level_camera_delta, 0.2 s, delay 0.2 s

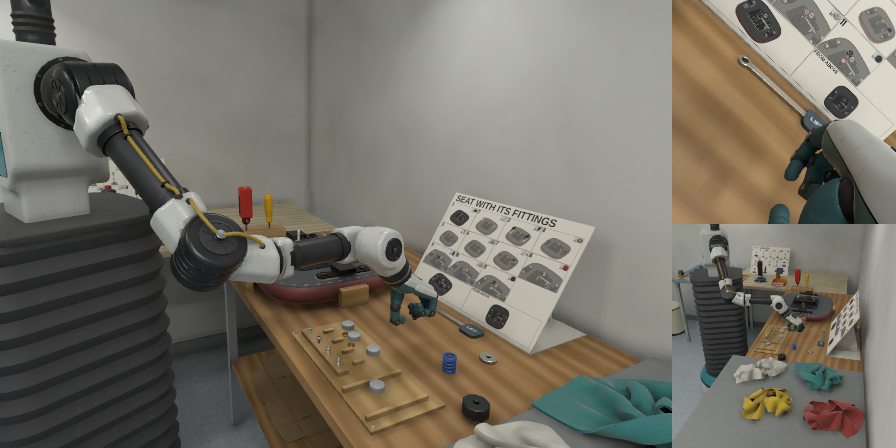R 165 442 832, 0 100 0, 83 0 56, 12, tips 17 28 106, 17 66 108, 7 43 74, -10 40 66, -21 39 60. Base. Camera 473, 0 26 97, 100 -2 0

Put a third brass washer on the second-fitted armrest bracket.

R510505466500513500501t500500500i500500500m500500500r500500500l500500500 B500500500
